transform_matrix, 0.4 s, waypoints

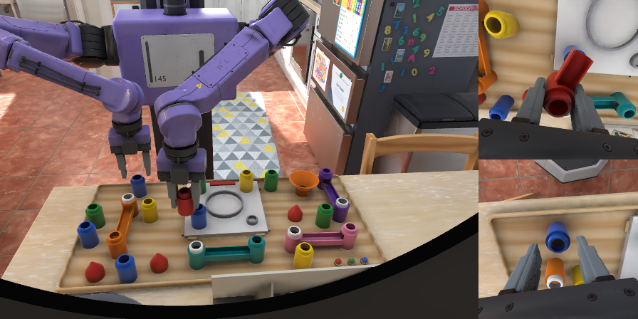R 332 -144 824, 0 0 -100, -1 100 0, 50. L 518 -26 858, 1 0 -100, 22 98 0, 37. Base. Camera 1100 -37 1349, -81 18 -55, 20 98 2
right matrix: -1.000 -0.005 0.003 0.332 -0.005 1.000 -0.002 -0.144 -0.003 -0.002 -1.000 0.824; gripper: 0.050
left matrix: -0.977 0.215 0.008 0.518 0.215 0.977 -0.003 -0.026 -0.008 -0.001 -1.000 0.858; gripper: 0.037
base: 0.000 0.000 0.000

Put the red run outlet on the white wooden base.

right matrix: -1.000 0.006 0.000 0.333 0.006 1.000 -0.002 -0.143 0.000 -0.002 -1.000 0.824
left matrix: -0.915 -0.403 0.004 0.516 -0.403 0.915 -0.003 0.066 -0.002 -0.004 -1.000 0.848; gripper: 0.000
base: 0.000 0.000 0.001
